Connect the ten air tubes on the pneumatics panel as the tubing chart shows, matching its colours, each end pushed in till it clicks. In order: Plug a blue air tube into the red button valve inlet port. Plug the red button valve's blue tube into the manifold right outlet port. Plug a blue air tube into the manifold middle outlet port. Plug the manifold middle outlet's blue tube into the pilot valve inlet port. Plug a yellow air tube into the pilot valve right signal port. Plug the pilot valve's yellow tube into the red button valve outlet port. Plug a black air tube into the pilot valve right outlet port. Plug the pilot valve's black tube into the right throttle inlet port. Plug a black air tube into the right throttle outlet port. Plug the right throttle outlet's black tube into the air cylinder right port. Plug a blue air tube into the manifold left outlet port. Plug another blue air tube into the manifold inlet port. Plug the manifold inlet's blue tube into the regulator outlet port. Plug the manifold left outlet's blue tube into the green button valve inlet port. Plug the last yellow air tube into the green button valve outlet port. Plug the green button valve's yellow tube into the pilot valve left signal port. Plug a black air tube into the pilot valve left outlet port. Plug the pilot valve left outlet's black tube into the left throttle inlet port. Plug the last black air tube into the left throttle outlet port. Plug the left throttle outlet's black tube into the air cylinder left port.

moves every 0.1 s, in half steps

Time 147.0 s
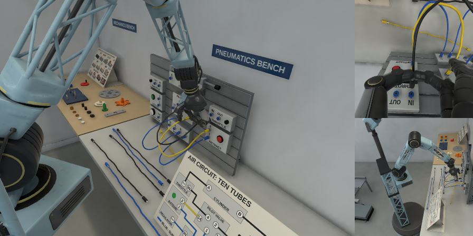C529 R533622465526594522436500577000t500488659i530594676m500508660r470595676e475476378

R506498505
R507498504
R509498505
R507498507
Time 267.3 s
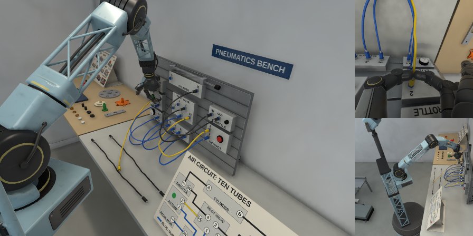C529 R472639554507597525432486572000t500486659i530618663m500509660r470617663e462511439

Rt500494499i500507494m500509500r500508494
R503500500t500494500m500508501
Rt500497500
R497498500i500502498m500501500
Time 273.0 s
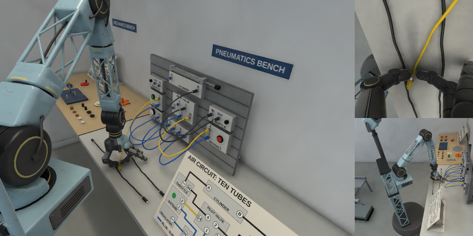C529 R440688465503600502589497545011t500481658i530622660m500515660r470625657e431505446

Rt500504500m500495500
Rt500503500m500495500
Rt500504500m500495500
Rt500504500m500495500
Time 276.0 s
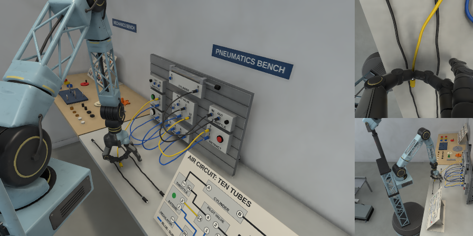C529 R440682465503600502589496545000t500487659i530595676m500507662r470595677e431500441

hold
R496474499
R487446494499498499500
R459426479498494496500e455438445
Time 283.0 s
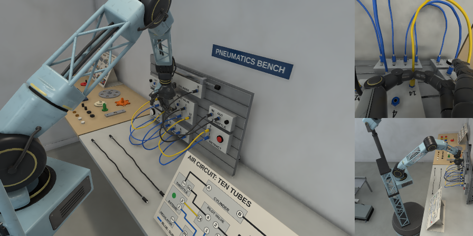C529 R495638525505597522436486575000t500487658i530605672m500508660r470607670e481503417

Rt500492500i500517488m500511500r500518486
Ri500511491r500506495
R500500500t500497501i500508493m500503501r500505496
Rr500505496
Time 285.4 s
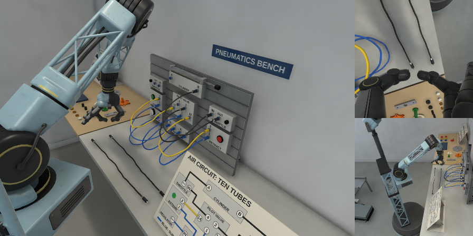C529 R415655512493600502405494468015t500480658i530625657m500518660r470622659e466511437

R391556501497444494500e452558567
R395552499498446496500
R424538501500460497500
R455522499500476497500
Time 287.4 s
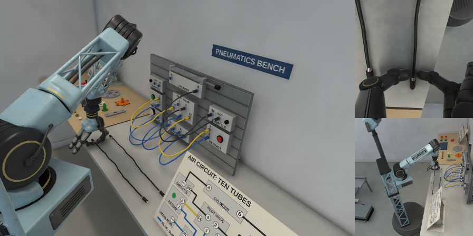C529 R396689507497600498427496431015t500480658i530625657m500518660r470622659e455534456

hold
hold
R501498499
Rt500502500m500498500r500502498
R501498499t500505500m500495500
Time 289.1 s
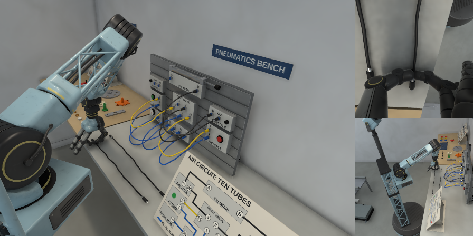C529 R396688506497600498427496431000t500489658i530617663m500507660r470615665e455534456

R500482500i500492506r500492505
R500472500i500492505r500492505
R500466500i500492505r500493504
R500476500i500492505r500493504
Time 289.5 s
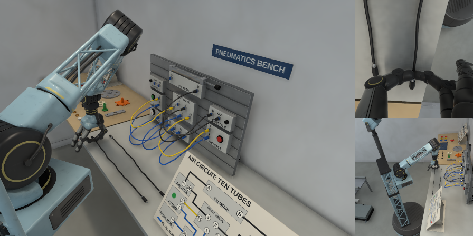C529 R396683506497600498427497431000t500489658i530607670m500507660r470606671e455530454

Ri500492505r500493504
Ri500494503r500494503
Ri500497501
Ri500498501r500497501
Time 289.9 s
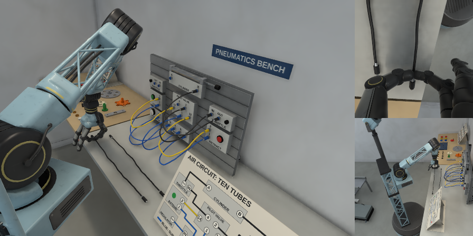C529 R396682506497600498427496431000t500489658i530599675m500507660r470597675e456530453

Ri500497501r500497501
R501498499r500497501
R503476500500502500500
R507450504501506501500i500498501
R519418512503516500500
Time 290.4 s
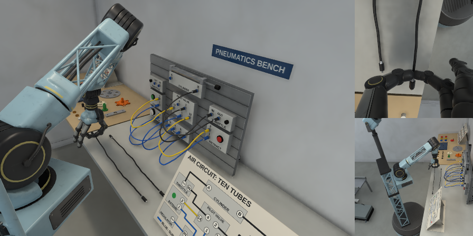C529 R397677507497600498426497433000t500489658i530596676m500507660r470595676e457526451

R535398521503528500500e522436452
R547392529503538500500e526434445
R557396533504544501500e520436445
R565402535506548500500e513438447
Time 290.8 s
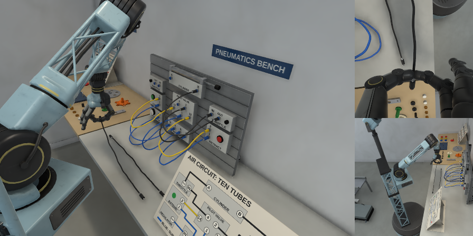C529 R406654512497600502411498454000t500489658i530595677m500507660r470595676e461511440

R575410536506552500500
R586424533506554497500
R599436528506554497500
R608450515506548497500
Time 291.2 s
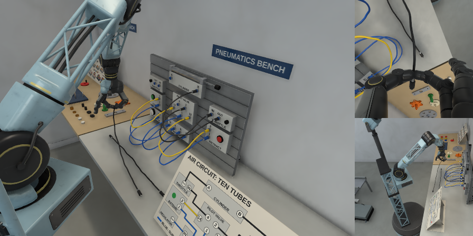C529 R428635520501600508400501498000t500489658i530594677m500507660r470595676e462499429

R618466502503540497500
R620476493503536497500e528482460
R620480487503534497500e528484460
R618484483504534496500e522484464
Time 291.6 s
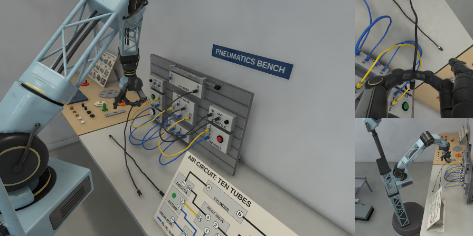C529 R454630518505599510403502525000t500489658i530595677m500507660r470595676e468495420

R618486480503538494500
R616492473503544494500
R616496470504552493500
R612504472502556491500
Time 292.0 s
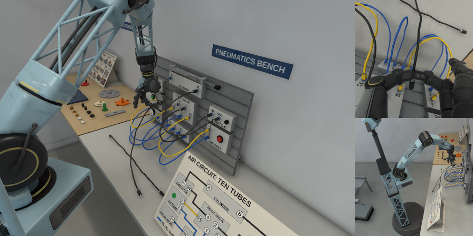C529 R480629512512599510419505558000t500489658i530594677m500506660r470595676e470491414

R604512478501556493500
R577518492500540494500
R548516503500520494500
R520510508e510514509
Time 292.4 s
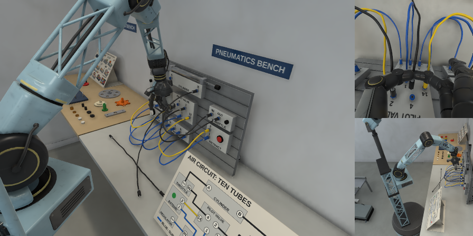C529 R495632511517598506436507576000t500489658i530594677m500506660r470595676e471493416

R507504507e509508502
Re501502501
hold
hold
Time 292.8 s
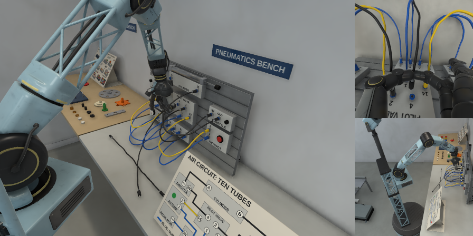C529 R495632511518598506436507576000t500489658i530594677m500506660r470595676e472494416

hold
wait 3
R501500501
R502498504
R505496507
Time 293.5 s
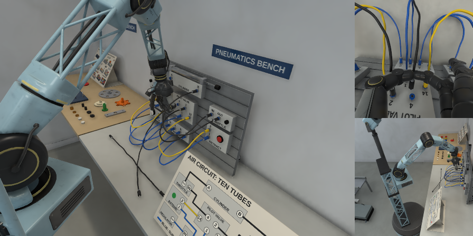C529 R495632511518598506436507576000t500489658i530594677m500506660r470595676e472494416

R505494507
R505494507
R503494508
R503494508
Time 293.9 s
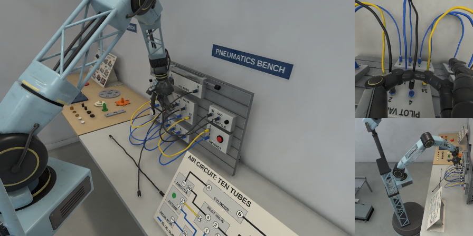C529 R496631513518598506436507576000t500489658i530594677m500506660r470595676e472495417

R505494507
R505496507
R506500508
R507504507
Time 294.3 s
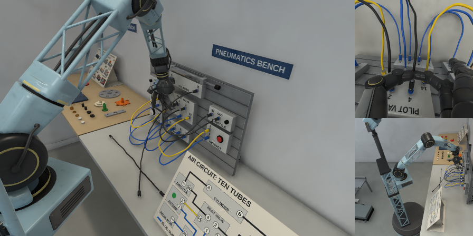C529 R497630515518598506436507576000t500489658i530594677m500506660r470595676e473496417

R509506505
R509506505
R507504507
R507502507
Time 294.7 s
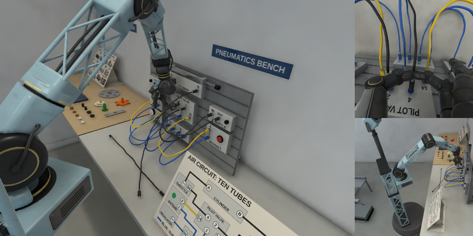C529 R499632516518598506435507576000t500489658i530594677m500506660r470595676e474498419

R507502507
R500500500
hold
hold
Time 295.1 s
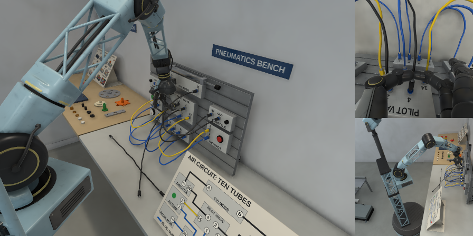C529 R499632516518598506436507576000t500489658i530594677m500506660r470595676e473498419

hold
hold
hold
R504496498
R507492501
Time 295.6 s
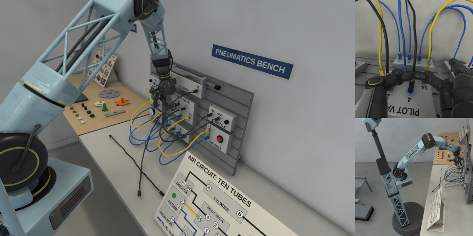C529 R499632516518598506436507576000t500489658i530594677m500506660r470595676e474498419

R512492505
R515496508
R516498509m500475481
R516494509t500514491i500501499m500478484r500501500
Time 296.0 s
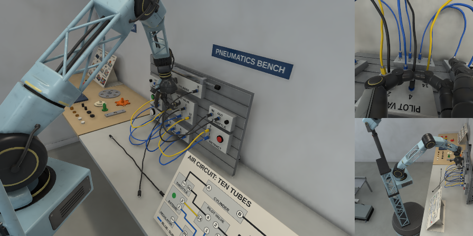C529 R501631517518598506435507576000t500489658i530594677m500507660r470595676e474498419

R516492509t500512492i500503498m500480487r500503499
R513496509t500510494i500505497m500484490r500505498
R513500509t500508495i500508496m500487492r500507496
R513502509t500506497i500509496m500491495r500508495
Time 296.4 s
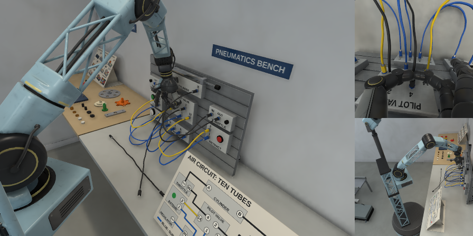C529 R502630518518598506435507576000t500488658i530599674m500507660r470600674e475499419

Rt500504498i500510495m500494497r500510494
Ri500510494r500510494
Ri500508495m500494497r500509495
Ri500506496r500506496
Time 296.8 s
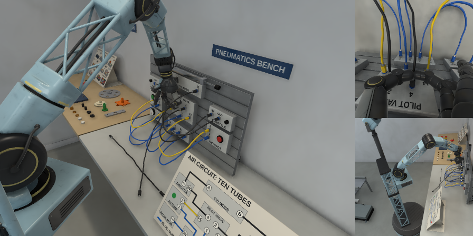C529 R502630518518598506436507576000t500488658i530612667m500508660r470612667e475499419

Rm500493496
R512502508m500492496
R506502503t500502498i500503498m500496497r500503498
R501500499t500497500i500507495m500503499r500507495
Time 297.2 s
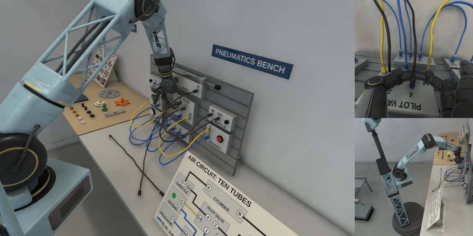C529 R502630517518598506436507576000t500488658i530615665m500508660r470615665e474498419

R500500500t500493500i500509493m500509499r500509493
R501502501t500493500i500507494m500508500r500507494
Rt500493500m500507500
Rt500497500m500503500
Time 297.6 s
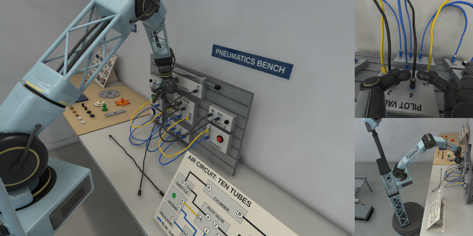C529 R502630517518598506436507576013t500481658i530624658m500517660r470624657e474498419

Rm500501500
hold
R499496499
R490480491501504501500
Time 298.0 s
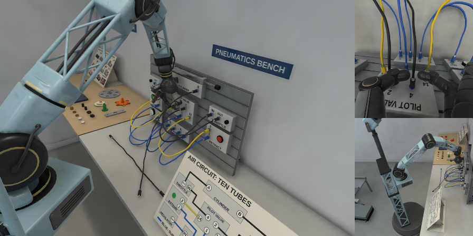C529 R502630517518598506436507576015t500479658i530624657m500518660r470625657e474498419

R475462477501508501500
R452458448499522501500
R433468422499540501500
R425486407499552501500
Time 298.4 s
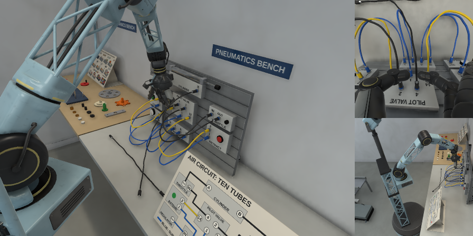C529 R492623507518598504450506586015t500479658i530624657m500518660r470625657e466487412

R423502400499558504500e446450467
R426512400499560504500e452458470
R427516399499560504500
R424516399499560504500
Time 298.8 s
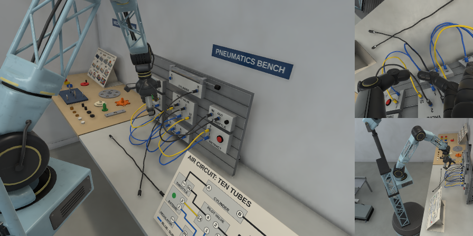C529 R478624488516599498486505599015t500479658i530624657m500518660r470625657e453477405

R424514399499560504500
R427514399499560504500
R429516400499560504500
R434520400500560503500
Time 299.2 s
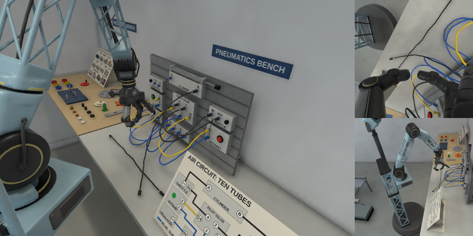C529 R459628463511599492536504593015t500479658i530624657m500518660r470625657e442469398

R442524401500562503500
R460534404500564503500
R482544410502564504500e502498491
R507556418503564503500e519508506
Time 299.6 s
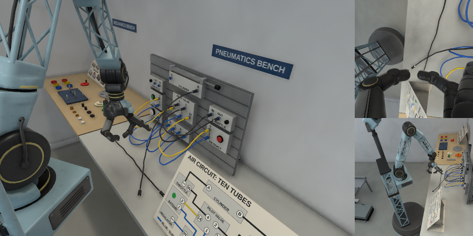C529 R450634444506599490571503570015t500479658i530624657m500518660r470625657e437466393

R529564424504564501500e531518523
R546574434506564500500
R561582439506562500500
R570586444508556497500
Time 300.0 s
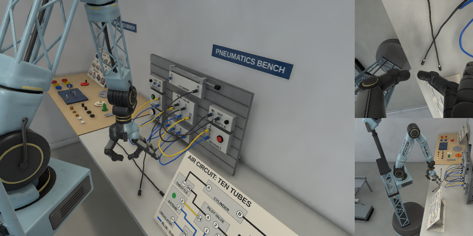C529 R459652427500600493597502522015t500479658i530624657m500518660r470625657e447473401

R571584451511548494500
R557564468510530492500
R536538484508514494500
R518518495
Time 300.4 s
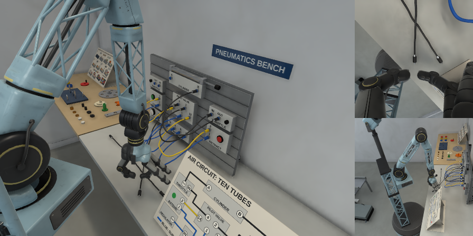C529 R472666420501600499600498497015t500479658i530624657m500518660r470625657e460482409

R507508498
hold
hold
hold
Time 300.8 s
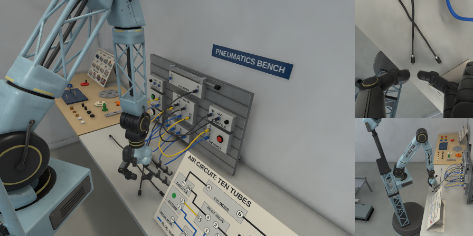C529 R473667420502600500600498497015t500479658i530624657m500518660r470625657e461483410

hold
R499516507
R501536514501498499500
R501550523500496497500
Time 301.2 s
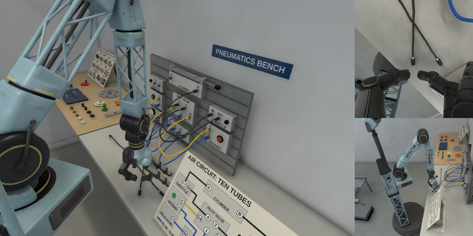C529 R473671421503600500600497498015t500479658i530624657m500518660r470625657e462487414

R500554527500494497500
R499554528500494497500
R500554527501494499500
R498546517
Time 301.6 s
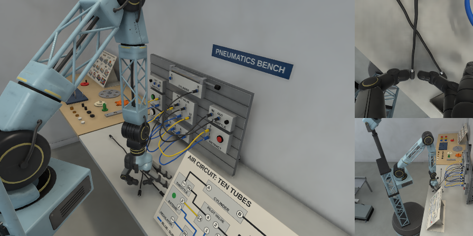C529 R473681427504600500600496502015t500479658i530624657m500518660r470625657e463499427

R500538508
R500524503
R500514500
R500506500
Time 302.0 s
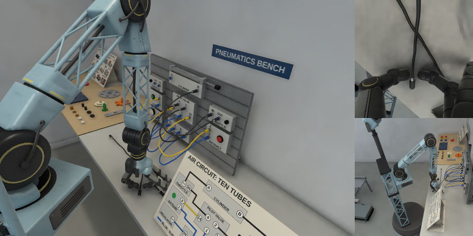C529 R473689429504600500600496502015t500479658i530624657m500518660r470625657e465505432

hold
hold
hold
R500500497
R500504497
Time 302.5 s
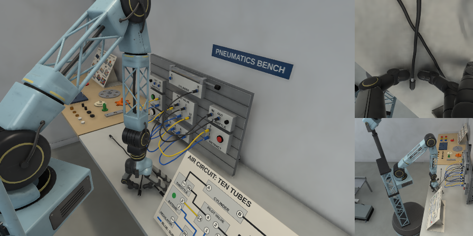C529 R473689428504600501600496502015t500479658i530624657m500518660r470625657e465505432

R501506496
R500500500
Rt500500501
hold
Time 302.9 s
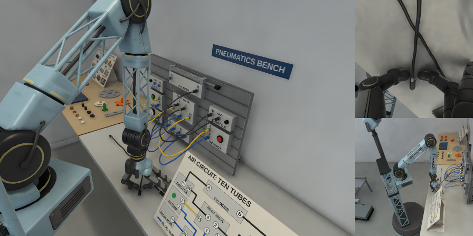C529 R472689428504600501600496502015t500480657i530624657m500518660r470625657e465505432

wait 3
R500498500
Rt500502500m500498500
Rt500505500m500495500
hold
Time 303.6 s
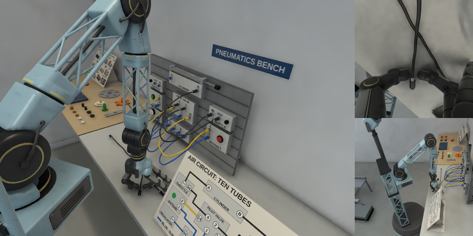C529 R473689428504600501600496502011t500482658i530624657m500516660r470625657e465505432

Rt500504500m500495500
Rt500504500m500495500
Rm500495500
Rt500504500m500495500
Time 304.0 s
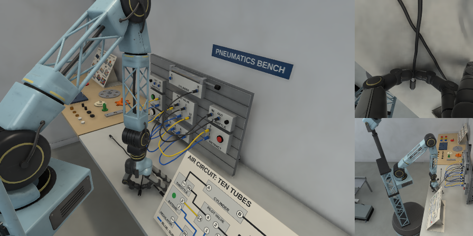C529 R473689428504600501600496502002t500486658i530624657m500511661r470625657e465505432

Rt500505500m500494500
Rt500505499m500494499
Rt500507495i500499501m500489493r500497503
Rt500513491i500495504m500479486r500493506
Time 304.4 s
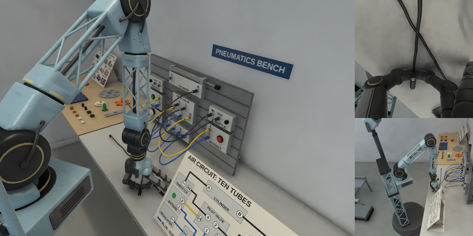C529 R472689428504600501600496502000t500487659i530624658m500509662r470625657e465505432

Rt500518487i500491507m500472479r500493506
R500498500i500492506m500474481r500492506
R500490500i500492506r500492506
R500482500t500516489i500492505r500492506
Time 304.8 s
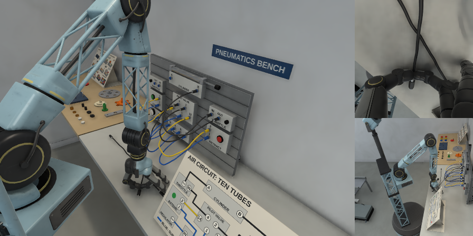C529 R473688428504600501600496502000t500489658i530614665m500507659r470615665e465504432

R500472500i500492505r500492505
R500466500i500492505r500492505
R500478500i500492505m500475482r500492505
R500492500i500492505r500492504
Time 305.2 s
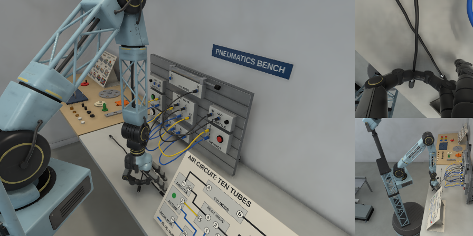C529 R472683428504600501600496502000t500489658i530604672m500507660r470605672e463498427

Ri500492504
Rr500496502
R499496499r500495502
R496474499499498501500i500497501
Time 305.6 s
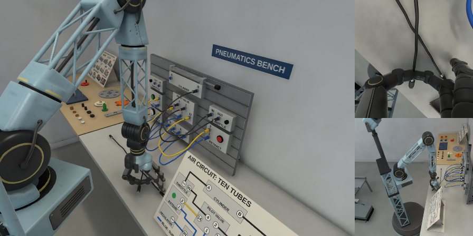C529 R472682428504600501600496502000t500489658i530597675m500507660r470598675e463498427

R483450498497498503500
R445444496489496509500
R409448501484488515500
R411436527482474516500
